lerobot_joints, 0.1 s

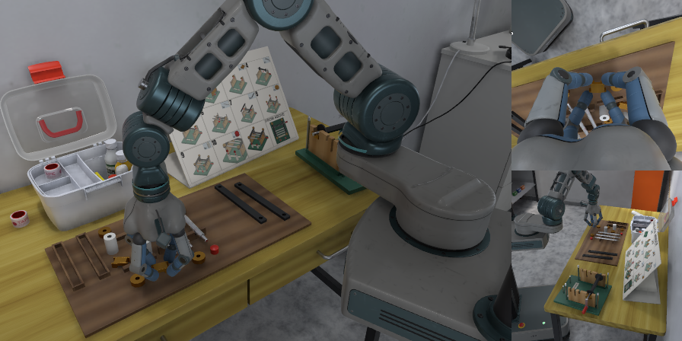R joints 23 -70 38 105 0 36 40, 486 222 60, 2 1 -100, 99 11 2, 28, tips 0 -23 157, 24 0 157, 0 24 157, -24 0 157. Torso joints 582. Base. Camera 32 637 624, 44 -73 -52, -86 -52 0
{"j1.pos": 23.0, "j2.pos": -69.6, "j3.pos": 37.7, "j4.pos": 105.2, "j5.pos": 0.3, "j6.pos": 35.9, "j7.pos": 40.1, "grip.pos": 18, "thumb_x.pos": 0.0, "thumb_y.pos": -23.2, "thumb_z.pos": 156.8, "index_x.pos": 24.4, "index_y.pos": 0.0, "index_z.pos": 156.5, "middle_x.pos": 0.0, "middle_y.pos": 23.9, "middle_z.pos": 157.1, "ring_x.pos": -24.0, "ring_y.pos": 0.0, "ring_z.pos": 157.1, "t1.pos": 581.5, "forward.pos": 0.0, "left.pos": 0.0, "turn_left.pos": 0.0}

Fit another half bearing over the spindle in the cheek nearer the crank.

{"j1.pos": 29.8, "j2.pos": -72.2, "j3.pos": 31.4, "j4.pos": 114.7, "j5.pos": 0.6, "j6.pos": 32.0, "j7.pos": 41.1, "grip.pos": 8, "thumb_x.pos": 0.0, "thumb_y.pos": -19.9, "thumb_z.pos": 155.6, "index_x.pos": 20.0, "index_y.pos": 0.0, "index_z.pos": 154.6, "middle_x.pos": 0.0, "middle_y.pos": 18.7, "middle_z.pos": 155.0, "ring_x.pos": -18.7, "ring_y.pos": 0.0, "ring_z.pos": 155.1, "t1.pos": 581.5, "forward.pos": -0.1, "left.pos": 0.0, "turn_left.pos": 0.0}
